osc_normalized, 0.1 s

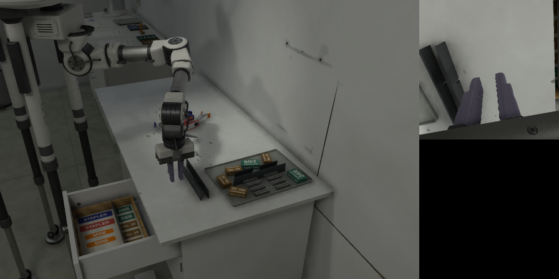R 642 -341 220, 0 0 -100, -88 -47 0, 18. Base. Camera 843 -1331 942, -8 86 -50, 100 9 0

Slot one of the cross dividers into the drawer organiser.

[0.040, 0.009, 0.003, 0.000, 0.000, 0.000, 0.67, 0.000, 0.000, 0.000]
